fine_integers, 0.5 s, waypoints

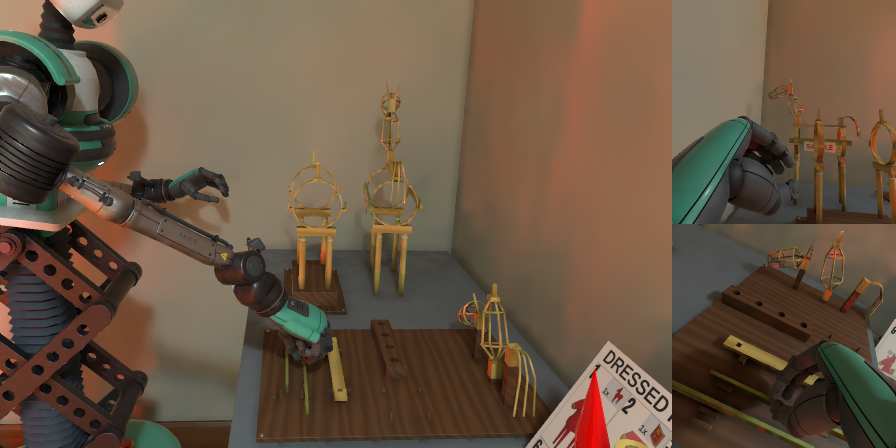R 520 -293 39, 0 28 -96, 100 0 0, 5, tips 16 37 123, 23 57 124, 6 57 124, -10 40 64, -21 39 58. L 314 271 196, 79 -50 -35, -57 -38 -73, 13, tips 15 -33 124, 21 -61 125, 4 -61 125, -12 -62 122, -28 -63 109. Base. Camera 479 -1209 524, 9 96 -26, 100 -9 4
51984,-29341,3873,-20720,-20640,-2950,518,1566,3710,12278,2300,5714,12404,618,5743,12417,-986,4003,6446,-2148,3920,5789,31407,27117,19579,-18147,16302,-16648,1327,1529,-3278,12419,2095,-6098,12537,409,-6112,12514,-1246,-6161,12180,-2773,-6341,10929,0,0,0

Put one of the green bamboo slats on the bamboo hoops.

52051,-29238,3162,-20712,-20677,-2946,1127,1523,3389,12418,2338,6001,12494,618,6029,12512,-988,4005,6620,-2065,3914,6003,31366,27130,19588,-18144,16299,-16654,1342,1540,-3246,12427,2093,-6104,12536,410,-6089,12441,-1245,-6090,12180,-2768,-6337,10931,1,-3,0
